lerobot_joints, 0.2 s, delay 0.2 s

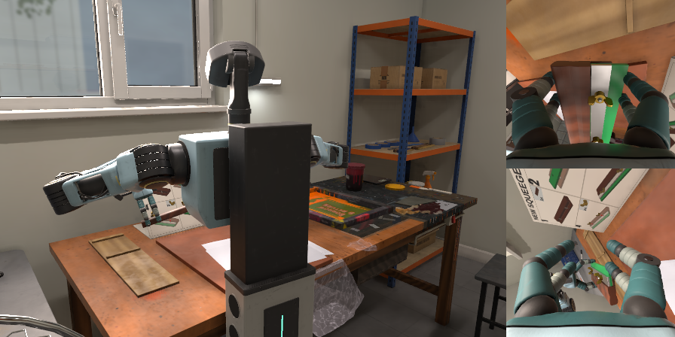R joints 57 69 -65 134 -115 39 24, 459 -81 222, 50 66 -56, -45 -36 -82, 43, tips 19 -30 131, 19 30 131, -19 30 131, -19 -31 131. L joints 60 49 -62 106 -87 99 45, 400 162 136, -28 -21 -94, 95 -20 -24, 87, tips 18 51 131, 19 -52 132, -19 -52 132, -19 51 132. Torso joints 682. Base. Camera -829 476 574, 84 -50 -21, -51 -86 0
{"right_j1.pos": 57.2, "right_j2.pos": 69.0, "right_j3.pos": -65.1, "right_j4.pos": 134.2, "right_j5.pos": -115.4, "right_j6.pos": 38.7, "right_j7.pos": 23.9, "right_grip.pos": 39, "right_thumb_x.pos": 18.9, "right_thumb_y.pos": -29.7, "right_thumb_z.pos": 131.0, "right_index_x.pos": 18.6, "right_index_y.pos": 29.9, "right_index_z.pos": 131.0, "right_middle_x.pos": -18.6, "right_middle_y.pos": 30.5, "right_middle_z.pos": 130.6, "right_ring_x.pos": -18.6, "right_ring_y.pos": -30.5, "right_ring_z.pos": 131.4, "left_j1.pos": 60.0, "left_j2.pos": 48.9, "left_j3.pos": -62.0, "left_j4.pos": 106.2, "left_j5.pos": -86.6, "left_j6.pos": 99.4, "left_j7.pos": 44.6, "left_grip.pos": 77, "left_thumb_x.pos": 18.4, "left_thumb_y.pos": 50.7, "left_thumb_z.pos": 131.4, "left_index_x.pos": 18.6, "left_index_y.pos": -52.1, "left_index_z.pos": 131.7, "left_middle_x.pos": -18.6, "left_middle_y.pos": -52.0, "left_middle_z.pos": 132.0, "left_ring_x.pos": -18.6, "left_ring_y.pos": 50.9, "left_ring_z.pos": 132.3, "t1.pos": 681.7, "forward.pos": 0.0, "left.pos": 0.0, "turn_left.pos": 0.0}

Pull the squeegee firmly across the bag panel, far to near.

{"right_j1.pos": 57.8, "right_j2.pos": 66.0, "right_j3.pos": -66.2, "right_j4.pos": 135.2, "right_j5.pos": -120.3, "right_j6.pos": 40.7, "right_j7.pos": 28.8, "right_grip.pos": 39, "right_thumb_x.pos": 18.9, "right_thumb_y.pos": -29.7, "right_thumb_z.pos": 131.0, "right_index_x.pos": 18.6, "right_index_y.pos": 30.0, "right_index_z.pos": 131.0, "right_middle_x.pos": -18.6, "right_middle_y.pos": 31.2, "right_middle_z.pos": 131.4, "right_ring_x.pos": -18.6, "right_ring_y.pos": -31.2, "right_ring_z.pos": 131.5, "left_j1.pos": 65.4, "left_j2.pos": 36.8, "left_j3.pos": -61.8, "left_j4.pos": 88.4, "left_j5.pos": -77.9, "left_j6.pos": 104.0, "left_j7.pos": 78.4, "left_grip.pos": 64, "left_thumb_x.pos": 18.3, "left_thumb_y.pos": 12.7, "left_thumb_z.pos": 126.7, "left_index_x.pos": 18.6, "left_index_y.pos": 5.6, "left_index_z.pos": 119.1, "left_middle_x.pos": -18.6, "left_middle_y.pos": 5.2, "left_middle_z.pos": 119.8, "left_ring_x.pos": -18.6, "left_ring_y.pos": -5.1, "left_ring_z.pos": 119.9, "t1.pos": 683.1, "forward.pos": 0.0, "left.pos": 0.0, "turn_left.pos": 0.0}
